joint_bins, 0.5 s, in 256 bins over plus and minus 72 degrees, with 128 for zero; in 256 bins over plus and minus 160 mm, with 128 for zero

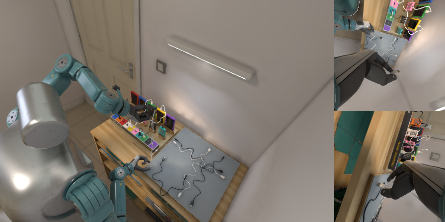R joints -2 24 -43 125 -44 -64 -5, 407 -179 847, 59 -61 -54, 73 68 3, 17, tips 15 24 125, 15 69 125, 6 43 74. L joints 132 -1 -89 100 73 -69 -95, 455 -162 1275, 87 -50 -1, 4 6 100, 0, tips 16 -35 124, 17 -56 125, 6 -45 63. Torso joints 319. Base. Camera 30 -517 1843, 58 39 -71, 63 -77 9

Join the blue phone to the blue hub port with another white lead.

129 127 129 124 126 129 131 47 128 128 128 128 128 128 128 128 128 128 128 128 128 128 128 128 0 128 128 128 128 128 128 128 128 128 128 128 128 128
